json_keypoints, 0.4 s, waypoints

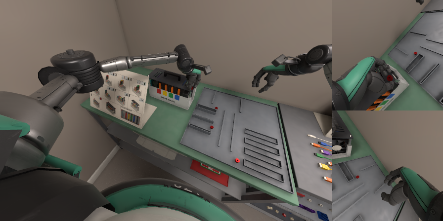R 610 -274 236, 0 -1 -100, 96 27 -1, 28, tips 15 25 124, 24 68 125, 7 68 125, -10 40 66, -21 39 60. L 593 28 187, 0 1 -100, -91 42 0, 25, tips 16 -27 124, 24 -68 125, 6 -66 125, -10 -41 60, -22 -41 55. Base. Head 17 49. Camera 86 22 569, 61 19 -77, 28 -96 -1
{"right": {"points": [610.0, -273.4, 355.8, 586.6, -280.8, 236.0, 632.5, -268.1, 235.7], "thumb": [14.9, 25.5, 124.0], "index": [23.8, 68.0, 125.3], "middle": [6.6, 68.3, 125.5], "ring": [-9.8, 40.0, 65.9], "little": [-21.4, 38.8, 59.7]}, "left": {"points": [593.2, 26.8, 306.8, 572.6, 37.2, 186.9, 613.8, 18.0, 186.8], "thumb": [15.5, -26.9, 124.1], "index": [23.9, -68.2, 125.0], "middle": [6.0, -66.4, 125.4], "ring": [-9.9, -40.8, 60.4], "little": [-22.1, -40.5, 55.4]}, "base": [0.0, 0.0, 0.000], "head": [0.288, 0.849]}

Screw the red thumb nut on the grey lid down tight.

{"right": {"points": [609.3, -273.8, 356.5, 586.3, -280.8, 236.6, 631.6, -268.4, 236.4], "thumb": [15.1, 25.0, 124.0], "index": [23.8, 67.4, 125.2], "middle": [6.6, 68.1, 125.5], "ring": [-9.9, 40.0, 65.7], "little": [-21.0, 39.3, 59.4]}, "left": {"points": [595.7, 27.5, 306.3, 574.5, 18.0, 186.4, 615.9, 37.8, 186.3], "thumb": [15.3, -26.9, 124.1], "index": [23.8, -66.9, 125.3], "middle": [6.0, -66.6, 125.3], "ring": [-9.9, -40.6, 63.8], "little": [-22.1, -40.4, 57.9]}, "base": [-0.1, -0.2, -0.001], "head": [0.287, 0.847]}
